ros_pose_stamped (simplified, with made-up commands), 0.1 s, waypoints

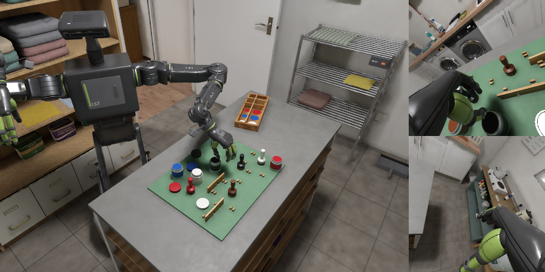R 412 -271 380, 0 0 -100, 100 0 0, 96, tips 15 -12 123, 21 106 124, 4 106 125, -13 107 122, -28 104 102. L 472 424 100, 6 6 -100, -67 -74 -8, 29, tips 15 -25 124, 24 -69 125, 6 -68 125, -10 -41 66, -21 -39 60. Base. Camera 1272 53 908, -74 26 -62, 34 94 0
right_pose: {position: {x: 0.4119, y: -0.2708, z: 0.3801}, orientation: {x: -0.707, y: -0.707, z: 0.001, w: 0.001}}
right_gripper: {position: 0.0960}
right_thumb: {thumb_x: 0.0149, thumb_y: -0.0120, thumb_z: 0.1231}
right_index: {index_x: 0.0211, index_y: 0.1056, index_z: 0.1242}
right_middle: {middle_x: 0.0039, middle_y: 0.1063, middle_z: 0.1253}
right_ring: {ring_x: -0.0125, ring_y: 0.1067, ring_z: 0.1216}
right_little: {little_x: -0.0281, little_y: 0.1044, little_z: 0.1022}
left_pose: {position: {x: 0.4719, y: 0.4237, z: 0.0997}, orientation: {x: -0.933, y: 0.358, z: -0.017, w: 0.038}}
left_gripper: {position: 0.0288}
left_thumb: {thumb_x: 0.0152, thumb_y: -0.0249, thumb_z: 0.1242}
left_index: {index_x: 0.0235, index_y: -0.0689, index_z: 0.1254}
left_middle: {middle_x: 0.0061, middle_y: -0.0685, middle_z: 0.1250}
left_ring: {ring_x: -0.0098, ring_y: -0.0406, ring_z: 0.0664}
left_little: {little_x: -0.0214, little_y: -0.0387, little_z: 0.0599}
base: {forward: 0.0000, left: 0.0000, turn_left: 0.000}

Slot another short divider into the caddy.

right_pose: {position: {x: 0.4115, y: -0.2705, z: 0.3807}, orientation: {x: -0.707, y: -0.707, z: 0.001, w: 0.001}}
left_pose: {position: {x: 0.5084, y: 0.3888, z: 0.0945}, orientation: {x: -0.904, y: 0.426, z: -0.019, w: 0.037}}
left_thumb: {thumb_x: 0.0151, thumb_y: -0.0254, thumb_z: 0.1248}
left_index: {index_x: 0.0236, index_y: -0.0685, index_z: 0.1247}
left_middle: {middle_x: 0.0060, middle_y: -0.0684, middle_z: 0.1250}
left_ring: {ring_x: -0.0099, ring_y: -0.0406, ring_z: 0.0664}
left_little: {little_x: -0.0212, little_y: -0.0386, little_z: 0.0599}
base: {forward: 0.0000, left: -0.0001, turn_left: 0.000}
